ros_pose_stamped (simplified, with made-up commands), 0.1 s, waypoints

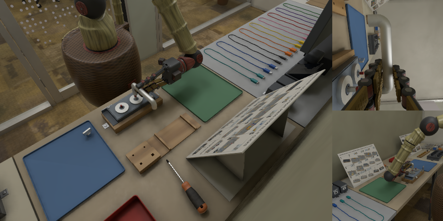R 426 -145 956, -21 -98 1, 0 1 100, 18. Base. Camera 826 -517 1479, -39 50 -77, 80 60 -1
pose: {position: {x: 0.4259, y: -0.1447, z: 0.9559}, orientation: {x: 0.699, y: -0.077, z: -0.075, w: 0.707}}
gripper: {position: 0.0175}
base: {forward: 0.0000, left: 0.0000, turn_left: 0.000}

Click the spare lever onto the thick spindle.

pose: {position: {x: 0.4279, y: -0.1484, z: 0.9546}, orientation: {x: 0.701, y: -0.078, z: -0.071, w: 0.705}}
gripper: {position: 0.0089}
base: {forward: 0.0006, left: -0.0004, turn_left: 0.000}
